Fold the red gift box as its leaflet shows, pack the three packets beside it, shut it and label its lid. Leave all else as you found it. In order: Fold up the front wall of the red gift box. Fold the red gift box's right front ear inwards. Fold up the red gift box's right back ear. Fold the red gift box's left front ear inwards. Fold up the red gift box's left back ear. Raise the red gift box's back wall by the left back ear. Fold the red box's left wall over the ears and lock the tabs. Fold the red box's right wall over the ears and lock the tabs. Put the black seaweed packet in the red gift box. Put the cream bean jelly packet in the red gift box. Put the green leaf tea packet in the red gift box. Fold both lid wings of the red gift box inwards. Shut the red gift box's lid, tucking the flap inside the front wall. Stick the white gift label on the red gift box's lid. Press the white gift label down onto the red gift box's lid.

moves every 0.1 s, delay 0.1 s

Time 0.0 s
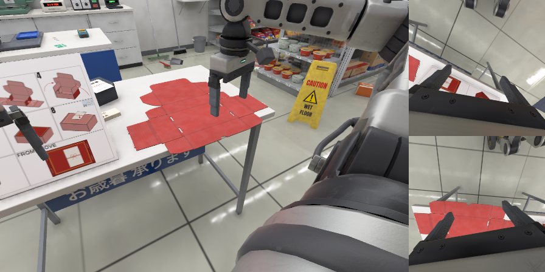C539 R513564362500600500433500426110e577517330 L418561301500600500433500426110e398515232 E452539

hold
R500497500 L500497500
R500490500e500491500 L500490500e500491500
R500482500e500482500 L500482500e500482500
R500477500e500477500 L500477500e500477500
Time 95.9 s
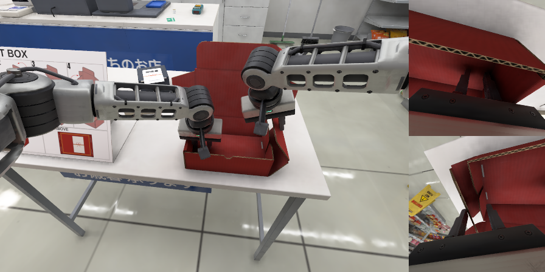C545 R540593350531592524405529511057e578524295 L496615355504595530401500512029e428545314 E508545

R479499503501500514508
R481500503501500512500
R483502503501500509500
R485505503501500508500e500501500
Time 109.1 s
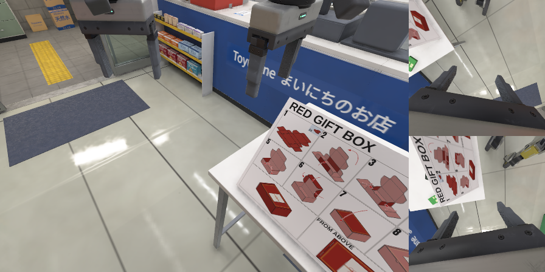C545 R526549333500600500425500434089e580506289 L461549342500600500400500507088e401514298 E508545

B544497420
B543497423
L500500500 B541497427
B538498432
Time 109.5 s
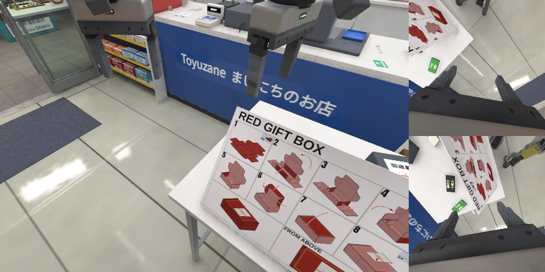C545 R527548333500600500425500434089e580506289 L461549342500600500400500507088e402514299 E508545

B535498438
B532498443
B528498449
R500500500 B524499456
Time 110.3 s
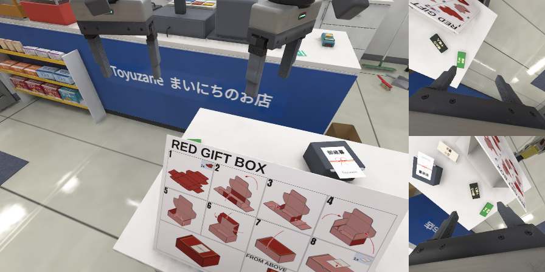C545 R526548333500600500425500433089e582506288 L461549342500600500400500507088e403514302 E508545

hold
hold
hold
R500500500
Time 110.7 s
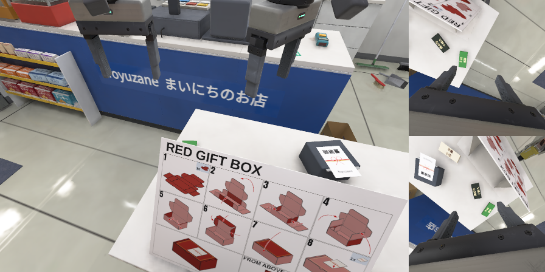C545 R526548333500600500426500433089e582506289 L461549342500600500400500507088e404514303 E508545

hold
hold
hold
Re499493498
Re498483494
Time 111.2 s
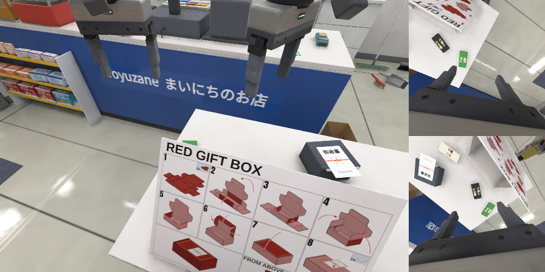C545 R526548333500600500426500433089e582506289 L461549342500600500400500507088e404514303 E508545

Re496476491
Re494475490
Re492475490
Re491476489
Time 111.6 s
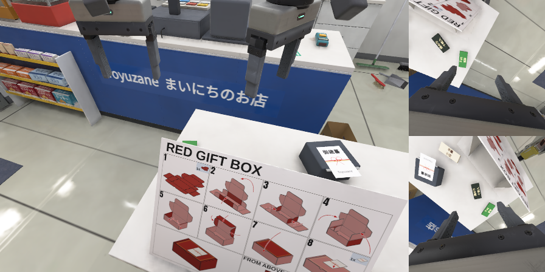C545 R526549333500600500426500433089e581497286 L461549342500600500400500507088e404514303 E508545

Re489477489
Re488478490
hold
Re496494497
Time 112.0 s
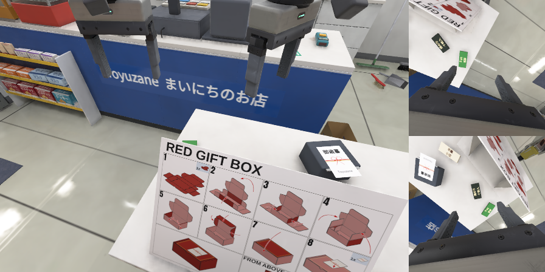C545 R526549333500600500426500433089e576487281 L461549342500600500400500507088e404514303 E508545

hold
hold
hold
R499522503
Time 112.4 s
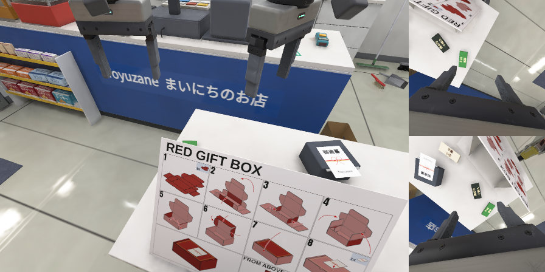C545 R526548333500600500426500433089e575486280 L461549342500600500400500507088e404514303 E508545

R497545506500501500500
R496555507e496520516
R496553507e493519515
R497553506e492522515
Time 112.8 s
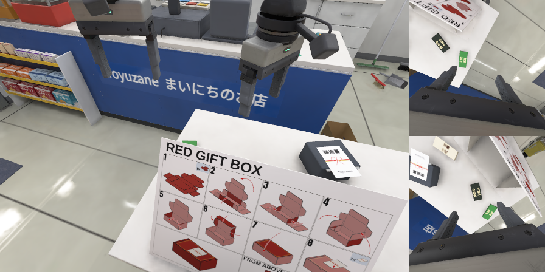C545 R525564335500600500425499434089e574492285 L461549342500600500400500507088e403514303 E508545

R497554506500501500500e493527516
R497553507e497534517
R496553507501501500500
R496553507
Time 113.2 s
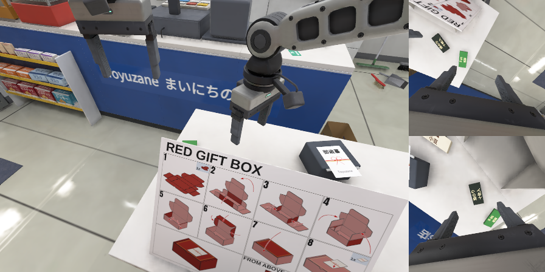C545 R524589338500600499425499434089e571507293 L461549342500600500400500507088e404514303 E508545

R496553507e493540512
R497553507500501500500
R497549506
R498530503
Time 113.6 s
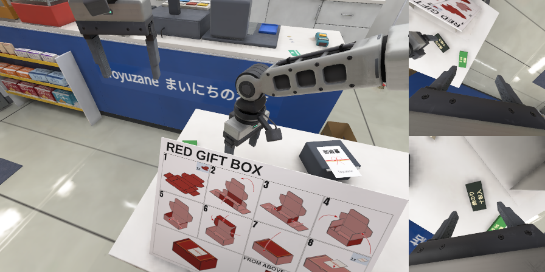C545 R522612341500600499424499435089e567524298 L461549342500600500400500507088e404514303 E508545

R499511501
hold
hold
hold
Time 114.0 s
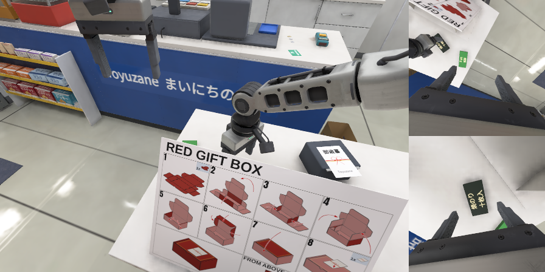C545 R522617341500600500424500435089e566526298 L461549342500600500400500507088e404514303 E508545

hold
R500498499
R500498498
hold
hold
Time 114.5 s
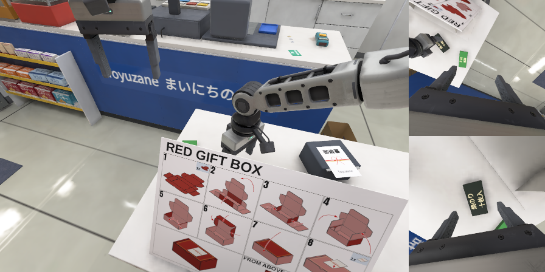C545 R521617341500600500424500435089e567525298 L461549342500600500400500507088e404514303 E508545

hold
R500515500e500515501
R500531500500500500497e498527501 Le500499500
R499537498
R499533499500500500497
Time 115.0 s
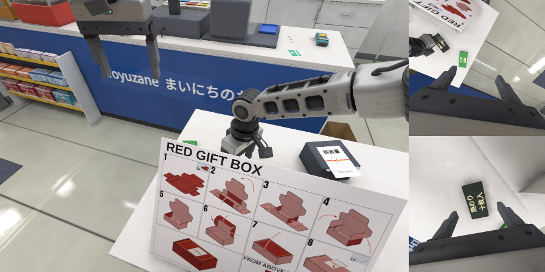C545 R522625341500600500424500435086e566534298 L461549342500600500400500507088e404514303 E508545

R499527499
R500520500501500500497
R500510501
R500503500500500500497
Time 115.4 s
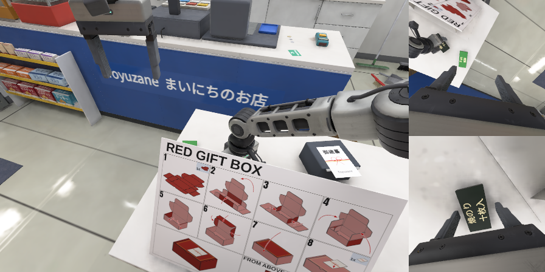C545 R521636341500600500424500435080e564541298 L461549342500600500400500507088e404514303 E508545

hold
R500500500500500500497
hold
R500500500500500500497
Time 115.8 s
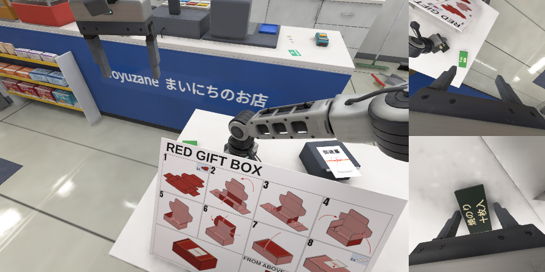C545 R521636341500600500424500435074e564541298 L461549342500600500400500507088e404514303 E508545

hold
R500500500500500500497
hold
R500500500500500500497
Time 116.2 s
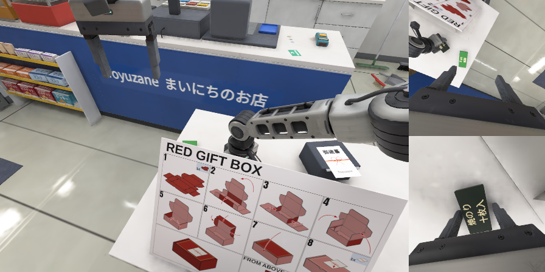C545 R521636341500600500424500435068e564541298 L461549342500600500400500507088e404514303 E508545

hold
R500500500500500500497
hold
R500500500500500500497
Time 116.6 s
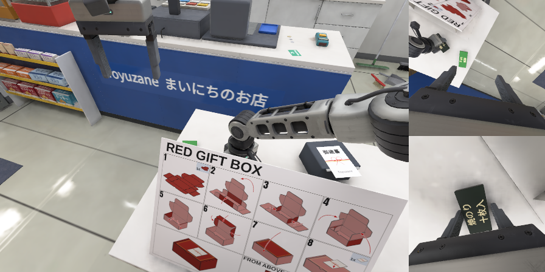C545 R521636341500600500424500435062e564541298 L461549342500600500400500507088e404514303 E508545

hold
R500499500500500500497
hold
R500500500500500500497
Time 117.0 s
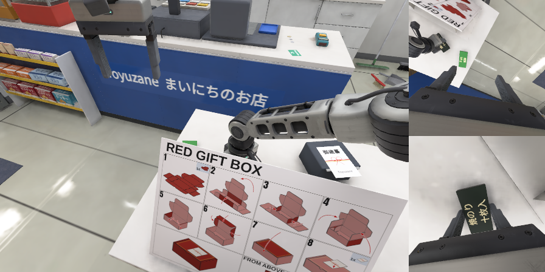C545 R521636341500600500424500435056e564541298 L461549342500600500400500507088e404514303 E508545

hold
R500500500500500500497
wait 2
E492500
E468502
E435505
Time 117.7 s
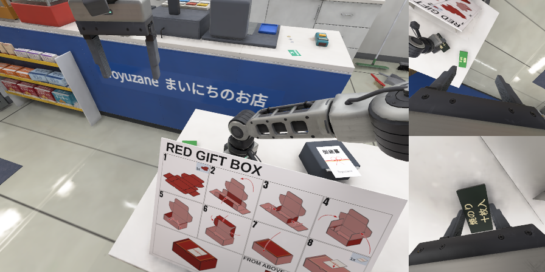C545 R519636341500600500425500434055e563541299 L459549341500600500400500505088e402514302 E507545

E403508
E386509
E388509
E410507
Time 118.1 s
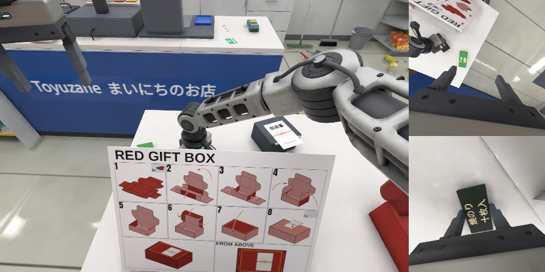C546 R483635343500600500450500413055e537540317 L425548324500600500404500473088e385514268 E488547

E445504
hold
hold
hold
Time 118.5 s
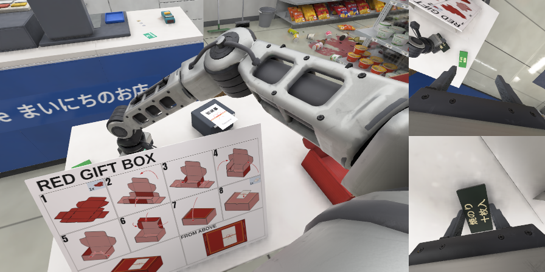C548 R449635334500600500479500402055e509540326 L400548298500600500417500445088e379513232 E470548

hold
hold
hold
R501480501
R502460501
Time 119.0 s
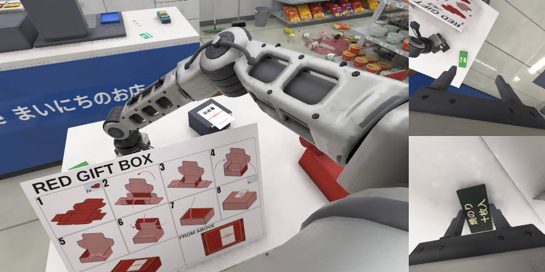C548 R449634333500600500480500402055e508540326 L400548297500600500417500444088e379513231 E470548

R505448503500498500500
R510448505500497500500
R514446508500496500500
R518445509500494500500e526464506
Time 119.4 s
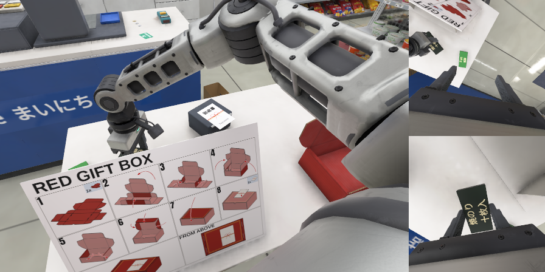C548 R452613335500600500483500402055e515527330 L400548297500600500417500444088e379513231 E470548

R521445510500493500500e528465504
R524446509499493499500e531469502
R528448508499493499500e534473501
R532451507500493500500e537475499
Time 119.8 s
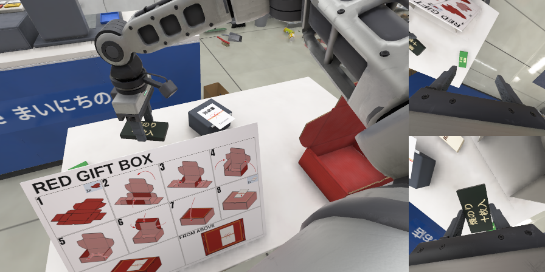C548 R461589339500600500493500400055e528512332 L400548297500600500417500444088e379513232 E470548

R536454506500493500500
R540457505500493499500
R543459503500492499500
R546461502500491499500
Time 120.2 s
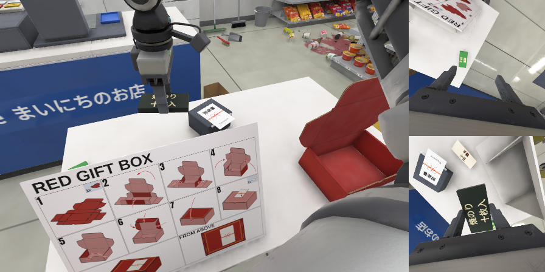C548 R480567341500600501505501400055e550502330 L400548297500600500417500444088e379513231 E470548

R547462502499492500500e546491488
R545465502499492500500e542493486
R528478502
R510493501
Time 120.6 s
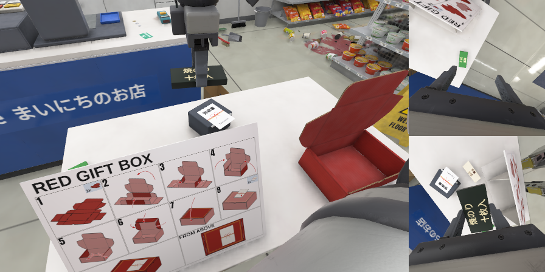C548 R496554342499600500515500401055e565499326 L400548297500600500417500444088e379513232 E470548

R500500501500500499500
hold
hold
hold
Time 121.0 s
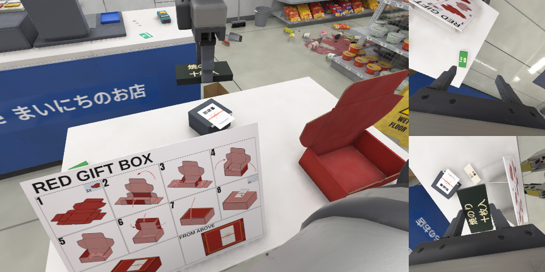C548 R497553342500600500516500401055e567499325 L400548297500600500417500444088e379513232 E470548

hold
R500501500
hold
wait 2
B500500496
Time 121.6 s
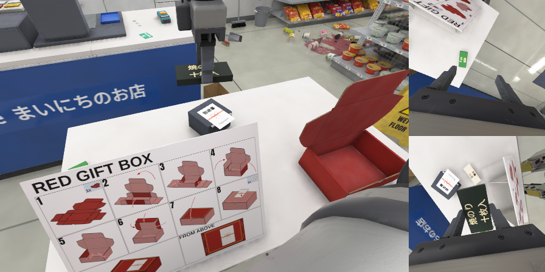C548 R497553342500600500516500401055e567499325 L400548297500600500417500444088e379513232 E470548

B499500485
B498500469
L501500501 B497500453
R502500501 L502500501 B496500441
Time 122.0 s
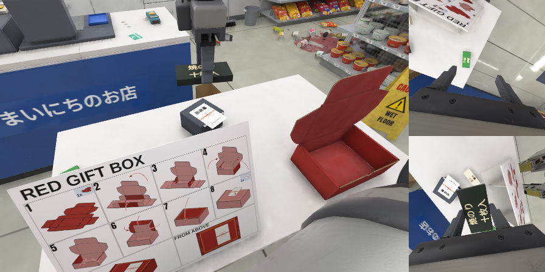C548 R497553342500600500516500401055e567499325 L400548298500600500417500444088e379513232 E470548

B496500434
B495500431
B495501431
B496501437
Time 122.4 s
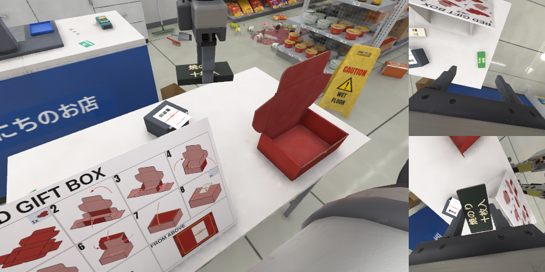C548 R497553342500600500516500401055e567499325 L400548298500600500417500444088e379513232 E470548

B497500447
B498500460
B499500475
R499499499 L499500499
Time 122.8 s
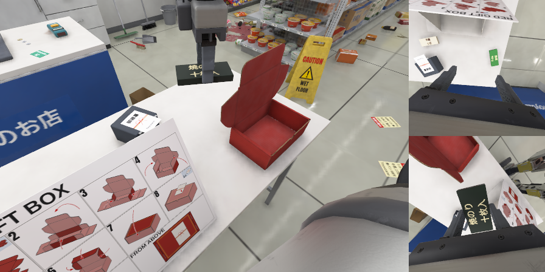C548 R497553342500600500516500401055e567499325 L400548298500600500417500444088e379513232 E470548

R498500499 L498500499
R498500500
hold
hold
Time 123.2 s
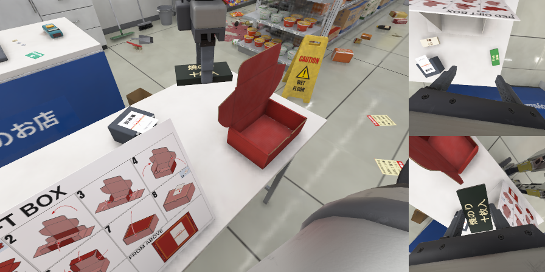C548 R497553342500600500516500401055e567499325 L400548298500600500417500444088e379513232 E470548

hold
hold
R524507500500486500500 L487510493500495500500
R548515501500473500500 L473520487500490500500
R557521503500470500500 L468525483500488500500
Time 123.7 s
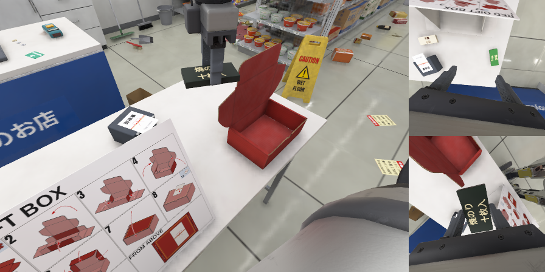C548 R507556342500600500534500406055e576504323 L395552295500600500421500438088e377516227 E470548

R552524507500473500500 L468525484500487500500
R547529513500479499500e535525483 L468526484500487500500
R542533518500484499500 L469526485500488500500
R538537524500490500500 L473528486500490500500
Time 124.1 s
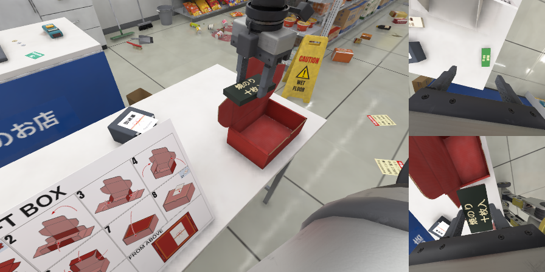C548 R527569347500600500563500422055e592516316 L381563288500600500434500425088e374522217 E470548

R535542528500494500500 L477531489500491500500
R532544531 L482534492500493500500
R531545532500498499500 L485536494500494501500
R529545531 L489539496500495501500e499511495
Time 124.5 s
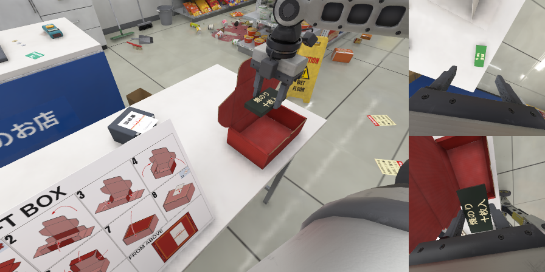C548 R540585358500600499567500426055e596522314 L373575284501600500442500419088e373526213 E470548

R526546528501499500500 L493542499500496500500e499510499
R520546523501499500500e497506503 L495543500500497500500e500511501
R515547517501499500500e491512510 L496543499500498500500
R508548511e488513512 L496543499500498500500
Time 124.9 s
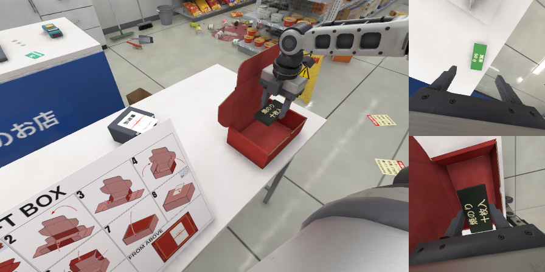C548 R551607370500600500569500427055e593527317 L370596284500600500447500415088e373532212 E470548

R503549505e487515511 L496544499500498500500e501508502
R500547502e485514512 L496543500500498500500e502515505
R500545501 L495539500500497500500e502516507
R499536500 L497526500e502512503
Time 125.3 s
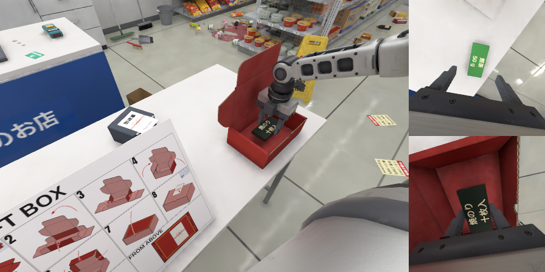C548 R552628371500600500569500427055e587533322 L368614283501600499450500413088e373538215 E470548

R499525500 Le501505499
R500512500
hold
hold
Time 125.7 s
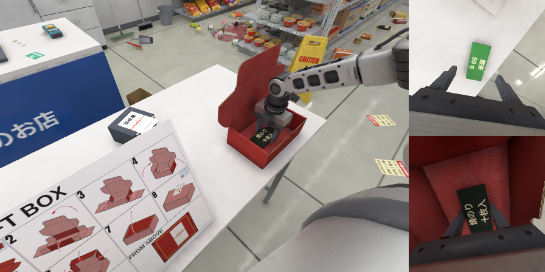C548 R552634371500600500569500427055e584536323 L368616283500600500451500413088e374540215 E470548

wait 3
L501498499
hold
L501498499
hold
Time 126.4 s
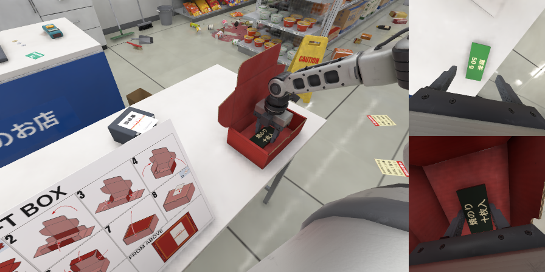C548 R552634371500600500569500427055e584536323 L368616283500600500451500413088e373540215 E470548

hold
hold
R500500500
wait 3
R500500500500500500522
hold
